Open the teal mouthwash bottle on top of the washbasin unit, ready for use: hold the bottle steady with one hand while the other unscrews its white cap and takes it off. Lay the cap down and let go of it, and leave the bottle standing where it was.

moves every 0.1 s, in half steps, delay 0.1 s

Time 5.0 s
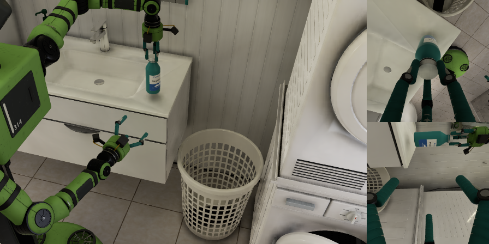C541 R463747523543500590455413522102e404732413 L478717601500600501564501423036e408655597

L486496353498566501500
L486496353498566501500
L487498355498566501500
L487498355498566501500
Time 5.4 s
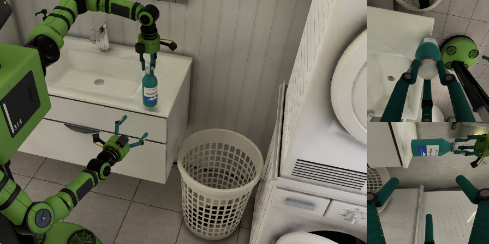C541 R463747523543500590455413522102e404732413 L476717579500600501533501406036e409656597

L487498355498566501500
L487498355498564501500
L488498358498564501500
L488498365498564501500
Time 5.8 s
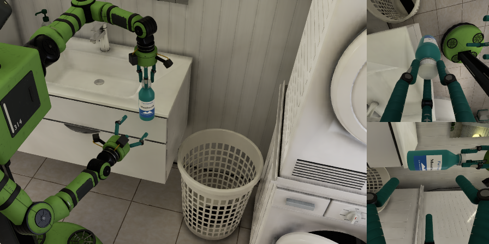C541 R463747523544500590455413522102e404733413 L474717556500600501499501400036e417666596

L491498385500556500500
L493498410500546500500e566550457
L494498445500530500500e538524475
hold
